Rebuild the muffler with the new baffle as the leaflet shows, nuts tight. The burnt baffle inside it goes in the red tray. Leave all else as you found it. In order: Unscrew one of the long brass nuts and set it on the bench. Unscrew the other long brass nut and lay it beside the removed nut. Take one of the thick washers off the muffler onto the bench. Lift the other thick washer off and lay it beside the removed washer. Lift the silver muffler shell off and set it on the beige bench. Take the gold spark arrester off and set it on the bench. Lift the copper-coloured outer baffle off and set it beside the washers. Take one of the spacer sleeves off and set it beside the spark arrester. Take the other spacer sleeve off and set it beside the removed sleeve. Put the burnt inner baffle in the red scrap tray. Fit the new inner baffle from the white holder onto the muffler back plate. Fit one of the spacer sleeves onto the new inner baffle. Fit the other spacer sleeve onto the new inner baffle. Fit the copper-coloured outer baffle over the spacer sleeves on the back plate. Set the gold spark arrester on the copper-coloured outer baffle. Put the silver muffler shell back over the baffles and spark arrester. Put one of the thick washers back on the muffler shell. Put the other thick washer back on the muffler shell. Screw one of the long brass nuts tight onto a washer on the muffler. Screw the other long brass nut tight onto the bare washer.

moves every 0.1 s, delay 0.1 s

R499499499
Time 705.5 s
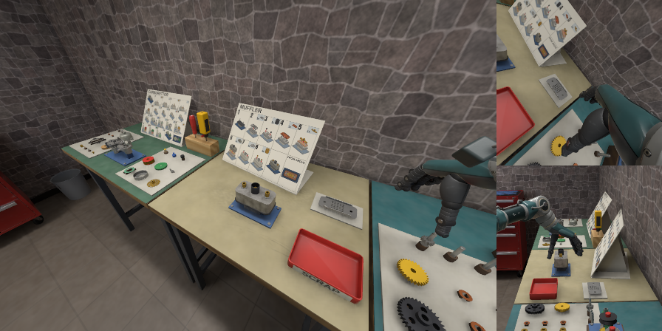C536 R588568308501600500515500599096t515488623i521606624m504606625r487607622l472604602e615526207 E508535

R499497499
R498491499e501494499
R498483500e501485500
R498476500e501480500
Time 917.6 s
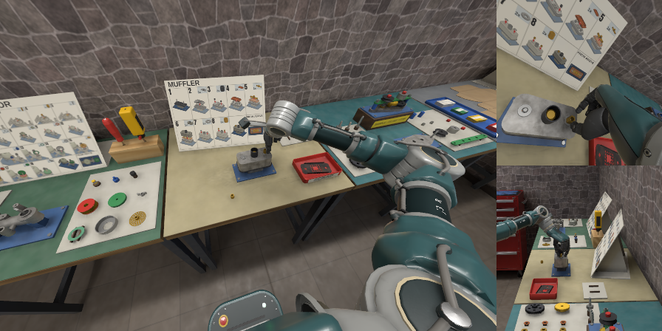C550 R518612369500600500502500600011t511528625i515563626m506544574r490540566l478539559e591573306 E484549

R491499480t506505499
R512500484500499500500
R525500495
R521500508
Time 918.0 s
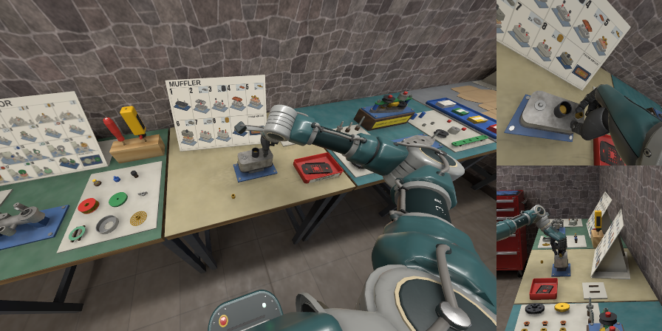C550 R518612364499600500500500600010t515531624i516567627m506544574r490540566l478539559e592573306 E484549

R507500516500500500500t500499500
R486499514500499500500
R474500504500498500500
R481500494501494500500
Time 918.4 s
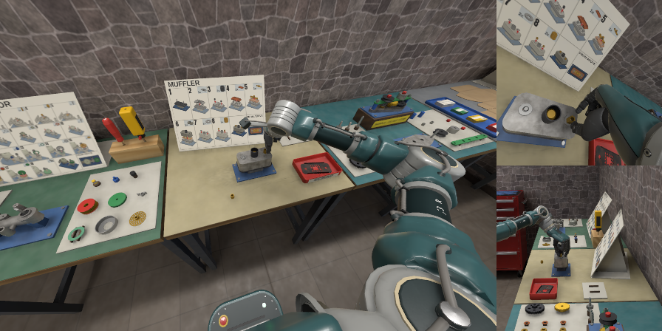C550 R516612369500600499499501600013t509525624i515563626m506544574r490540566l478539559e590573307 E484549

R494499490501489500500t507506500
R506499492500485500500
R510499495500484500500t500501500
R507500498501489500500
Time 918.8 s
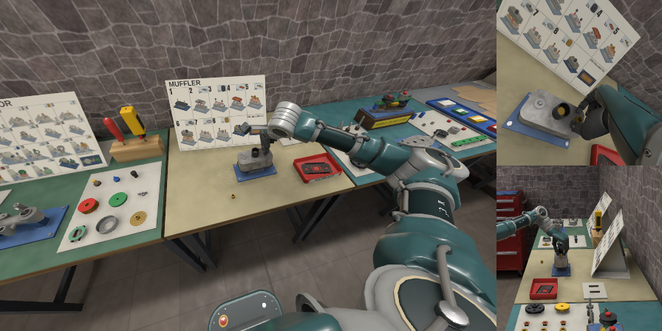C550 R517612367500600500479500598008t516531624i515563626m506544574r490540566l478539559e595572303 E484549

R502500499500495500500
Re502496499
hold
hold
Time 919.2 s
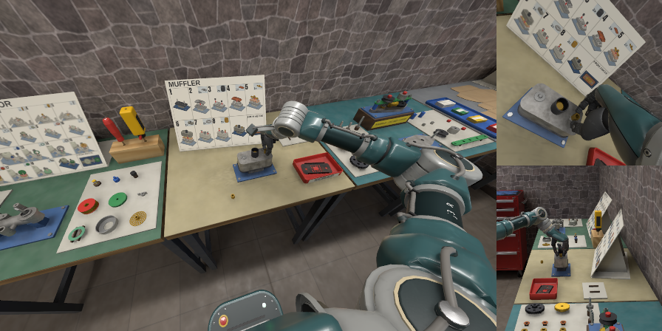C550 R518612367500600500475500597008t515530624i515563626m506544574r490540566l478539559e596572303 E484549

hold
Rt500502500i500496500
Rt500505500i501494500
Ri501494500
Rt500505500i500497500
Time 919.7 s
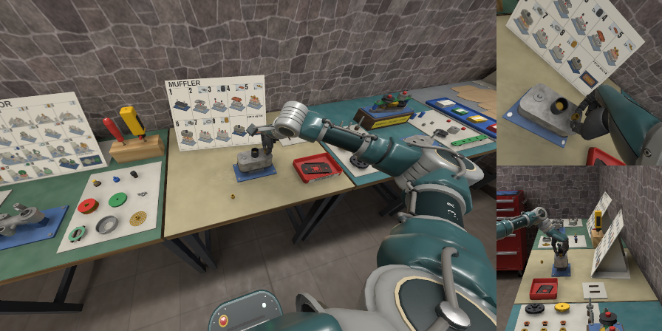C550 R518612367500600500475500597005t515532624i516560626m506544574r490540566l478539559e596571303 E484549

Rt500501500i500497499
Rt500507498i501490497m500500499r500500499l500500499
Rt501513495i503484494m500500497r500500497l501500497
Rt502517494i504481493
R499499498500502500500i503482493m500500497r500500497
R499499498501512500500t502517494i502481493m500500497r500500497l501501498
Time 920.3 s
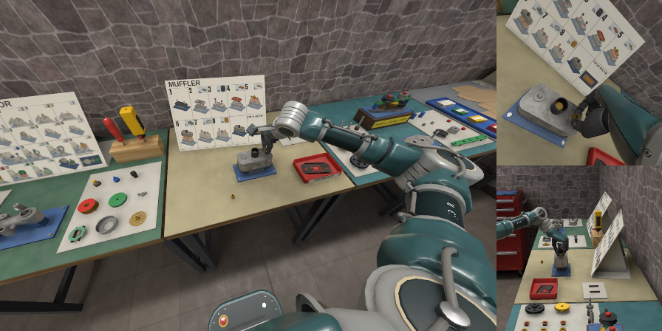C550 R518612367500600500475500597001t515535624i518558626m506544572r490540563l479539557e596571302 E484549

R498499498500522500500m500500497l501501498
R499499498500527500500m500500497r500500497l500500498
R500499498500528500500m500500497r500500497l500500498
R500499498500528499500
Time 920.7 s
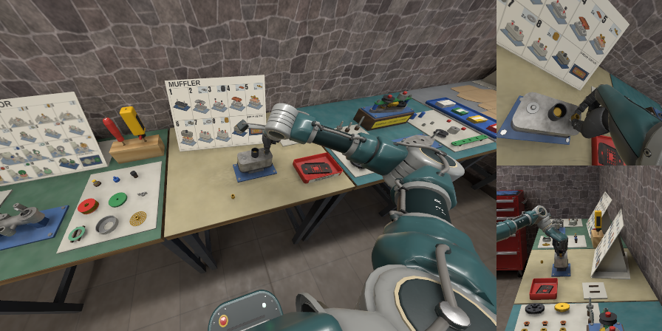C550 R518612367499600500507500600001t514535624i516558626m506544568r491540560l479540554e592573306 E484549

R499499498500528499500m500500497r500501497l500501498e480503515
R499499498500528500500
R500499498500527500500
R500499498499522499500t504517494m500501497r499501499l500501499
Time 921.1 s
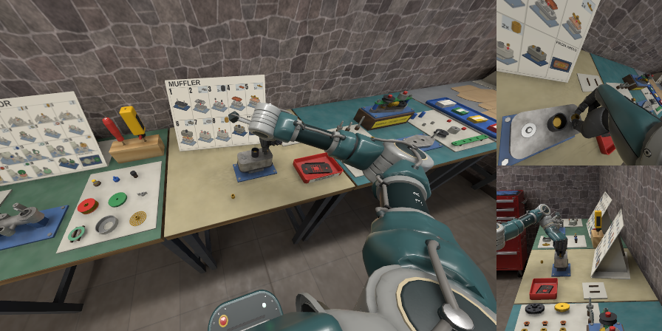C550 R518612366499600501551500586001t513535624i516558626m506544565r491541557l479540552e581575313 E484549

R499499498499516499500
R499499498500509500500
Rt505517494r500502499l500501499
hold
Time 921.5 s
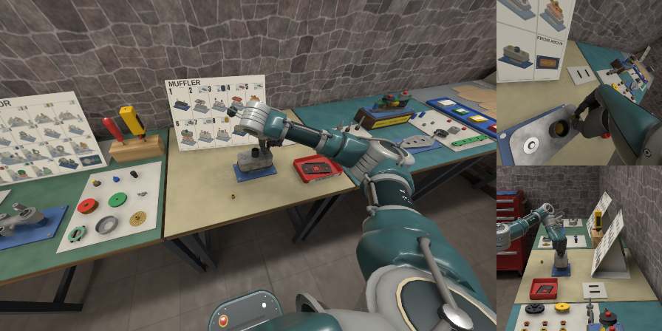C550 R518612366499600500564500577001t513535624i516558626m506546563r490542557l478541551e577576315 E484549

hold
Rt503509498i502491497r500499500
R500497498t499500500i500499500l500499501
R500491498t500499500i500501500e501489502
R500483498t500499500i499501500e503480503
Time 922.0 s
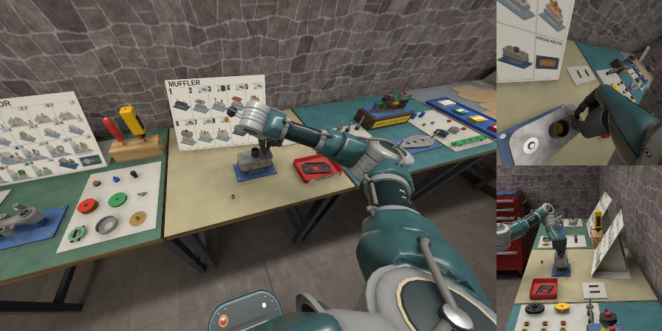C550 R518611366500600500564500577003t513534624i516559627m506545562r490542556l478542551e577575315 E484549

R499473499t500498499i499501499e502473504
R498468499500498499500t501494500i499506500m500499503r500499502l501500501e501470504
R497470497500493499500i499507499m500500504r500499506e504472501
R495477493500487500500i500505500m500499505r500499506l501498505e508481497
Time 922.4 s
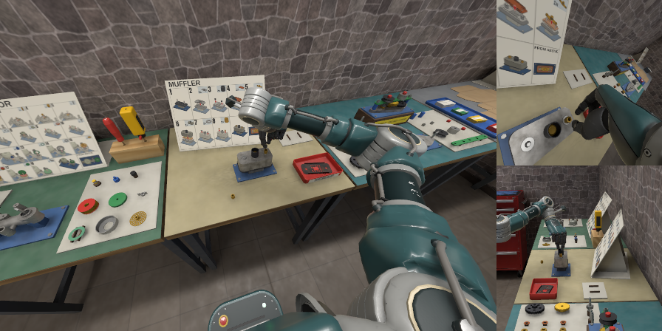C550 R518600366500600500562499578008t513531624i515562626m506545564r490541557l478541552e578563317 E484549

R492488488500484500500t501499500m500497505r500499503l500499503e510491495
R488498485500483500500t501500500m500498505r500500502l500499503
R486505484499482500500m500499504r500500502l500500502
R486508485500481500500r500501503
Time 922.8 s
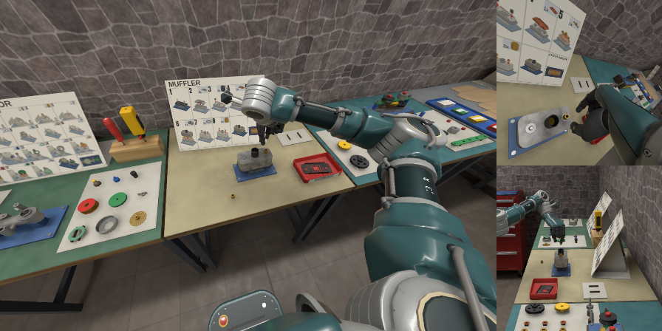C550 R514596362500600500545499589010t514529624i515565626m506542570r490540562l478540555e581561316 E484549

R487510485500482500500m500500502r500500502l500500502
R488510484500482500500m500500502r500500502l500500502
R487509484500482501500
R487509484500482501500m500501502
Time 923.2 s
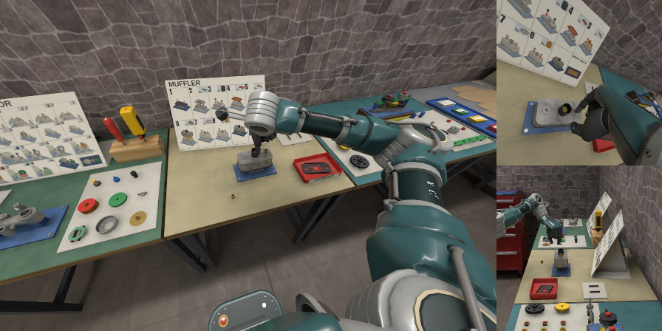C550 R509600356501600500519500598010t515529624i516566626m506542572r490541565l478540558e584563313 E484549

R487509485500482500500l501500501
R487509485500482500500
R487509485500482500500
R488509485500482500500
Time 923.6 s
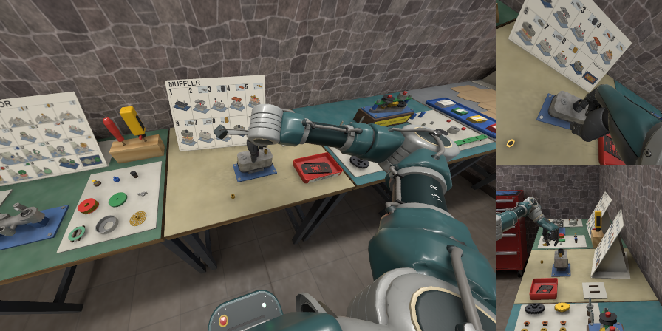C550 R503605349500600500488500599011t515529624i516566626m507543574r490541566l479540559e587565311 E484549

R488509485500482500500
R487510485500482501500
R487509485500482501500
R488509485500482500500
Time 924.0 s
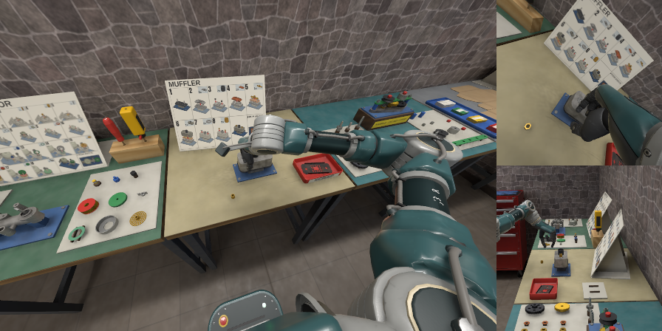C550 R498609344500600500465500594011t515529624i516565626m507543574r490541566l479540559e589567310 E484549

R487509484500482500500
R487509484500482500500
R488510485500482500500
R488510486500482501500
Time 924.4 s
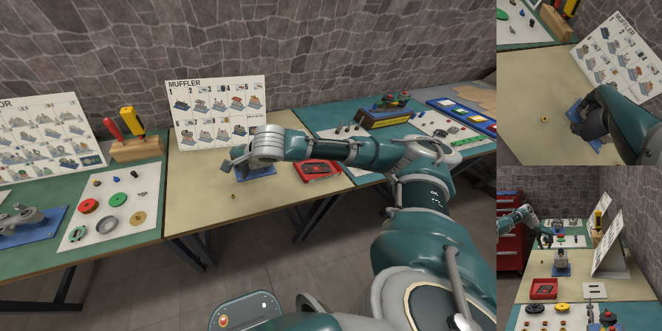C550 R493613338500600500441500581011t515529624i516565626m507543574r490541566l479540559e589569309 E484549

R488511486500482501500
R489512486500482500500
R490514488500482500500
R492516491500483500500
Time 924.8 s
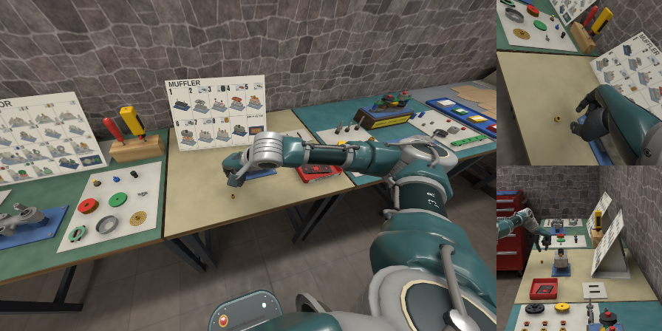C550 R488618333500600500421500562011t515529624i516565626m507543574r490541566l479540559e589571309 E484549

R496520494500487500500
R498521497500491501500
R499518498
R499514498500499500500
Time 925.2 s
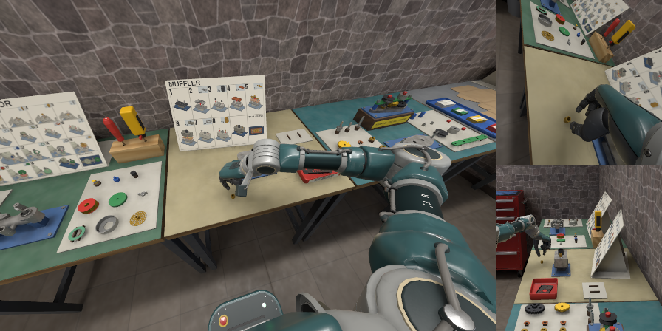C550 R486626331500600500410500544011t515529624i516565626m507543574r490541566l479540559e589574308 E484549

R499508499
hold
R499500499500500500500
hold
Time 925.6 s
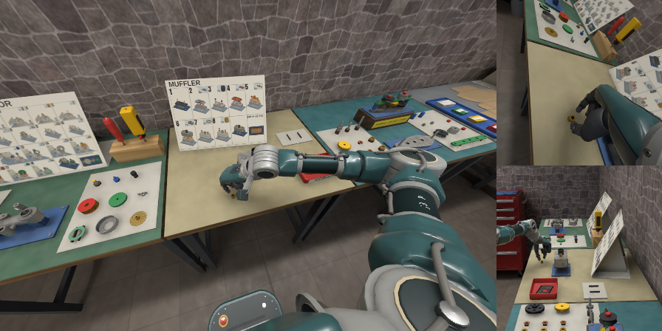C550 R486630330500600500410500543011t515529624i516565626m507543574r490541566l479540559e589576308 E484549

hold
R499505499500507500500e499502500
R499510499500514500500e498506500
R499511498500511500500
R499509498
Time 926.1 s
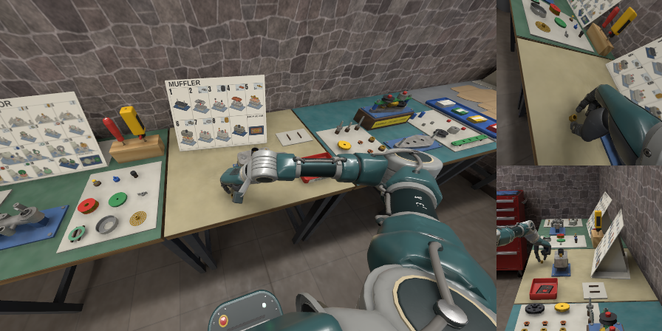C550 R486634331500600500416500555011t515529624i516565626m507543574r490541566l479540559e588578308 E484549

hold
R499501499
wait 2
Rt500505500i500493499
hold
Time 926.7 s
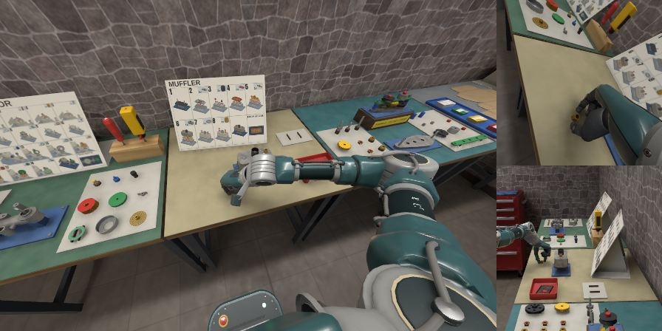C550 R486635330500600500417500555011t515529624i516565626m507543574r490541566l479540559e588578308 E484549

Ri500494500
Rt500504500i500496500
Rt500504500
Rt501504499i501496499m500500499
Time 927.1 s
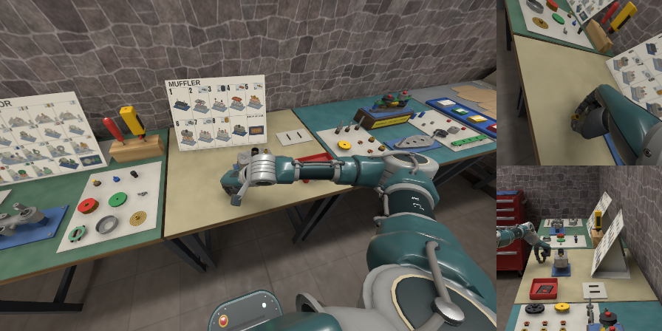C550 R486635330500600500417500555003t515533624i516559626m507543574r490541566l479540559e588578308 E484549

Rt501509497i501491497m500500497r500500497l500500498
Rt502513495i503486494
R500497499m500500497l500500497
R500491499t501514496i502486495m500500497r500500497
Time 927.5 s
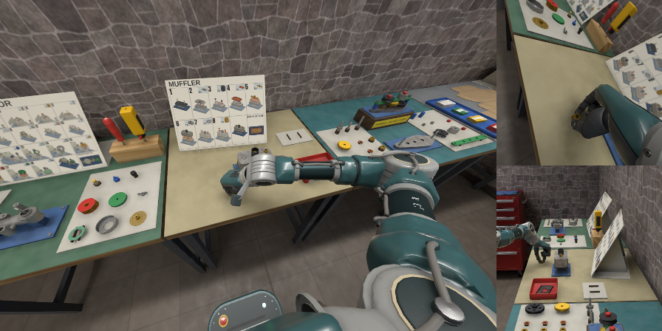C550 R486635330500600500417500555001t515535624i516558625m507544572r490541564l479540558e588578308 E484549

R500484500500498500500m500500497l501501498
R500478502500493500500m500500497r500500497l501501498
R502475507500489500500t502514495m500500497r500500497l500501498
R504474514500486499500
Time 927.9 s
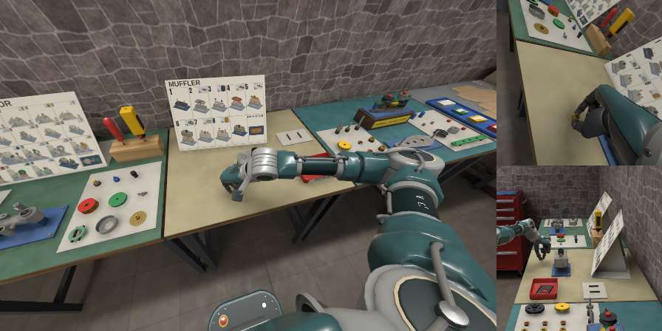C550 R486629331500600500414500551001t514535624i516557625m507544569r490541561l479540555e589575308 E484549

R506475520500483499500m500500497r500501497l500500498
R507476524500482500500
R508476525500483500500m500500497l500501498
R508476525501483500500
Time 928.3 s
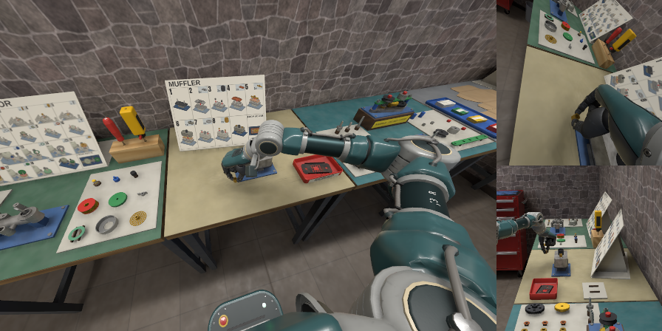C550 R489618339500600500405500530001t514535624i516558625m507544565r491541558l479541553e589569309 E484549

R508477525501482500500m500501498r499501499
R507478525500482500500
R507478525500482500500
R508479525500482500500
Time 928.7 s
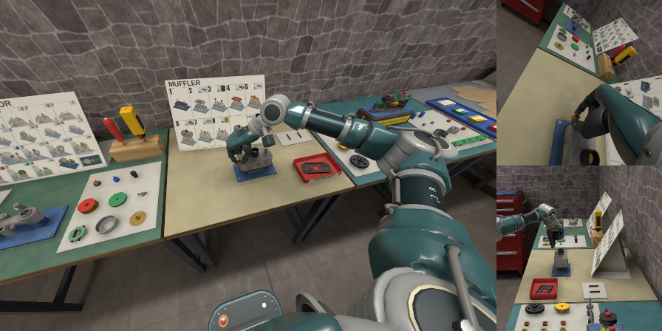C550 R493608351500600500400500504001t514535624i516558625m507545563r490542557l478542552e586566312 E484549

R507488521500484500500
R504503515500488500500e487499508
R502513508501492499500e491503505
R501514503e495507502
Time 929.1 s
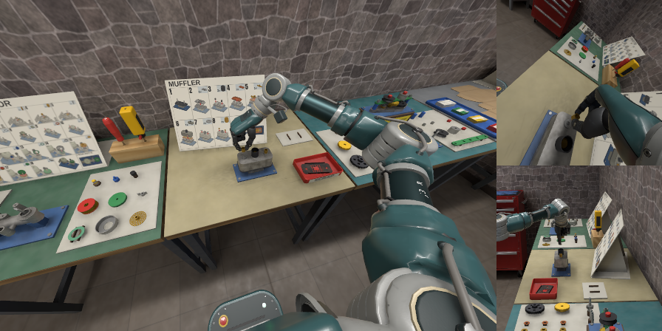C550 R496604360499600499402499480001t514535624i516558625m507545563r490542556l478542552e579565316 E484549

R500511499e499504500
R500505498500500500500e500501500
hold
hold
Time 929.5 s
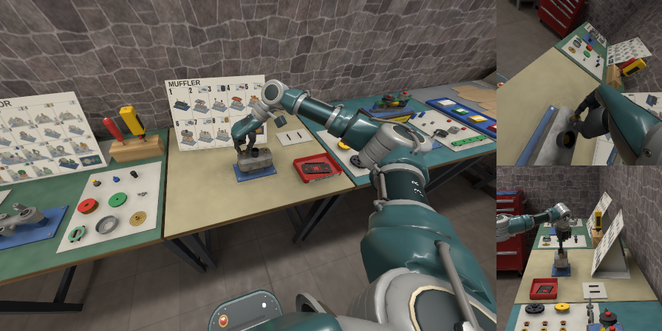C550 R496608361500600500403500478001t514535624i516558625m507545563r490542556l478542552e579567316 E484549

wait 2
R499502498
R499505497
R499506498
R499505499501502500500
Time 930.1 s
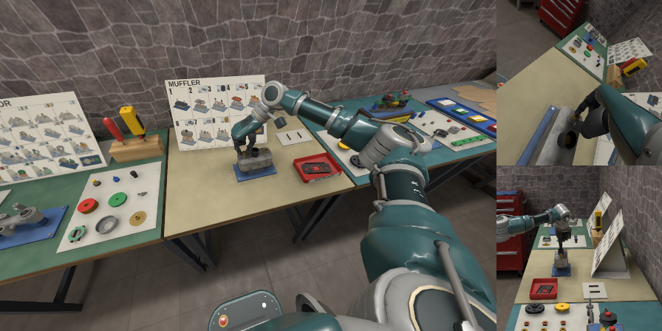C550 R496610360500600500402500478001t514535624i516558625m507545563r490542556l478542552e579567316 E484549

R499502499500510500500
R500500498500520500500
R500500498500529500500
R500499498500535500500t504513496r500501499l500500499
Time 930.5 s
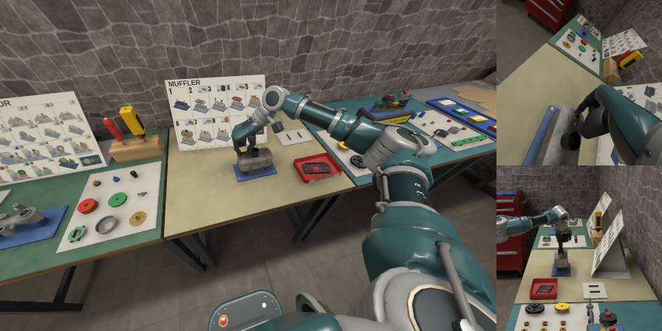C550 R496611361500600500400500498001t514535624i516558625m507545563r490542556l478542552e584567313 E484549

R500499498501537500500
R500499498501538500500
R500500497500538500500e506493496
R499499497500538500500
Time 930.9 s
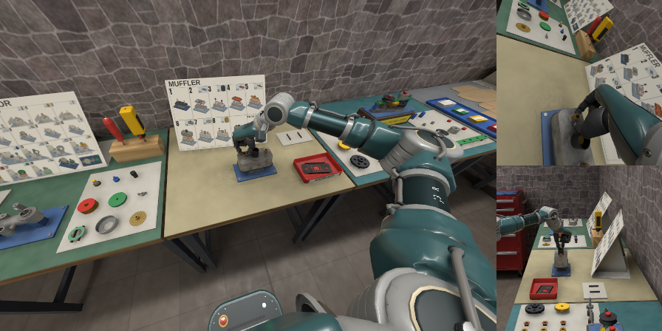C550 R496611361500600500411500545001t514535624i516558625m507545563r490543556l478542551e588565310 E484549

R499499498500538500500
R499500498500538500500
R499499497500538500500
R499499497500538499500e479500514
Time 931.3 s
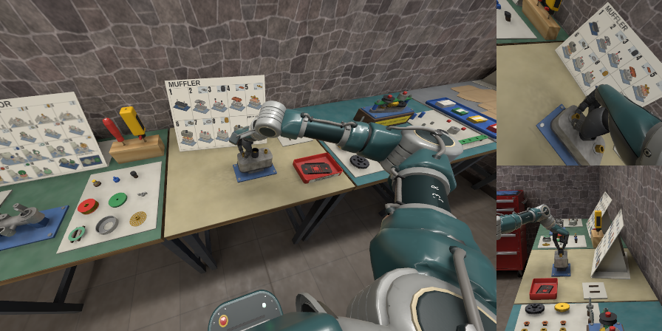C550 R496611361499600500455500589001t515535624i516558626m507545563r490543556l478542551e585565312 E484549

R499499498500538499500
R499499498500537499500
R499499498500533499500
R499499498500526499500
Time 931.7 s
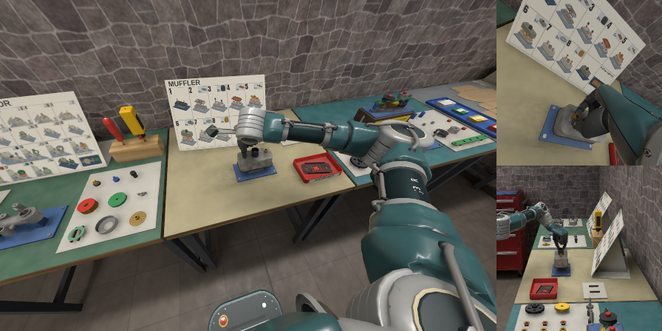C550 R496611361499600500508500600001t515536624i516558626m507545563r490543556l478542551e574565318 E484549

R499499498500515499500
hold
hold
Rt502509497i502489496
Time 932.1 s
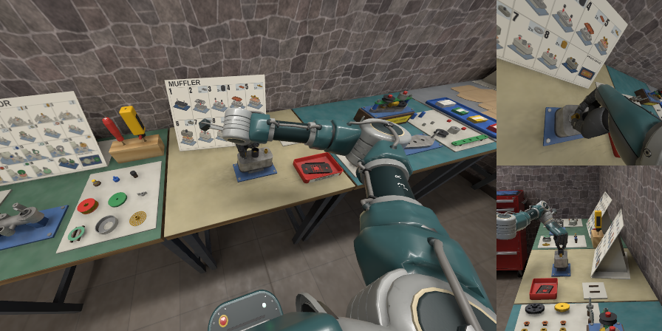C550 R497611361500600500526500597001t515535624i516558626m507545563r490543556l478542551e571566320 E484549

Rt501503499i501496499
Rt500499500i500501500
Rt500499500i500501500
Rt500498500i499501500
Rt500497500i499501500
Ri499502499
Ri500502499
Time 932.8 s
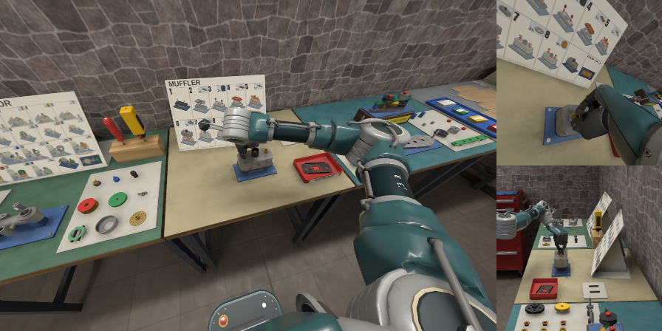C550 R496611360500600500526500597005t515533624i515561626m507545563r490543556l478542551e571566320 E484549

hold
Rm500500502r500499502l500499501
R499499499t500499500m500499507r500498506l501498505
R494499501m500499505r500499505l500499504e496498502
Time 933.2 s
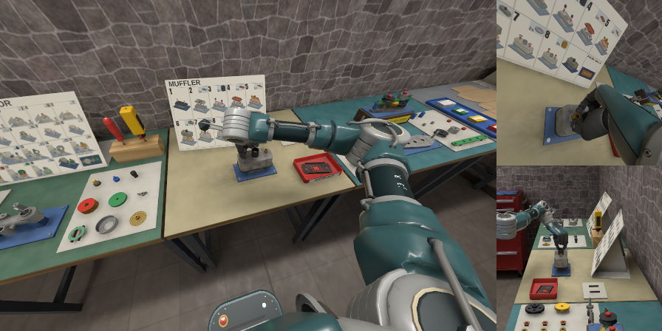C550 R496611361500600500526500597007t515531624i515563625m507544565r490542558l478541552e571566320 E484549

R488498501m500497505r500499503l501498504e491498504
R488499496m499498504r500498504l501498503e490498504
R495499491l501499503
R511499489
